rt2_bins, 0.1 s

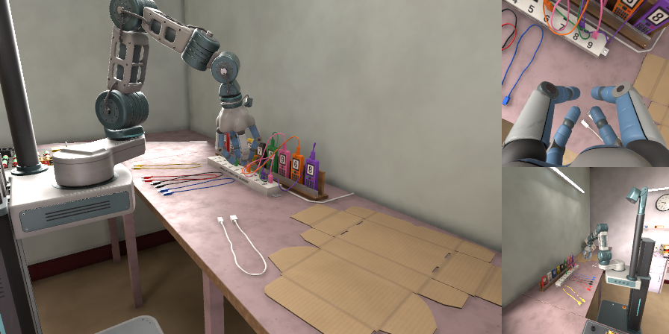R 461 -128 157, 23 9 -97, -26 -96 -14, 32, tips 0 -25 158, 26 0 158, 0 25 157, -26 0 158. Base. Camera -42 -921 416, 54 79 -30, 83 -56 1

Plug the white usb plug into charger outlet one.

0 129 124 124 127 126 156 204 128 128 128 128 128 128 128 128 128 128 128 128 128 128 128
